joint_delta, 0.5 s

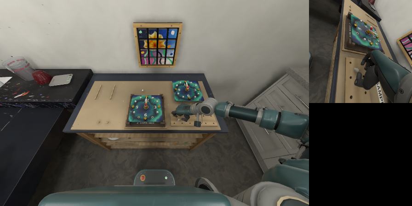R joints 73 66 -106 111 85 -27 -21, 442 -166 846, 0 1 -100, 48 88 1, 15, tips 17 26 106, 17 68 108, 7 43 74, -10 40 66, -21 39 59. Torso joints 743. Base. Head 0 54. Camera 126 -5 1454, 59 0 -81, 0 -100 0

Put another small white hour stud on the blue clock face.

R488493498490489513508498t500502500i500497499m500500500l500500500 B500500500
